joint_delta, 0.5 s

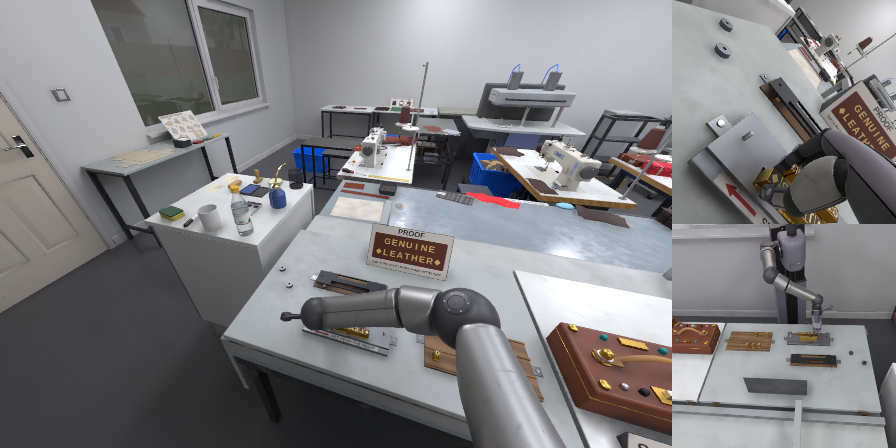R joints 93 12 60 86 -125 -67 109, 556 24 38, 1 0 -100, 95 -31 1, 7, tips 13 25 105, 14 51 106, 6 38 53, -9 36 47. Torso joints 811. Base. Camera 140 -1 672, 82 0 -57, 0 -100 0

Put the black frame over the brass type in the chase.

R539514519528534475481510t499494500i499508499m500500505r500499504 B500500500
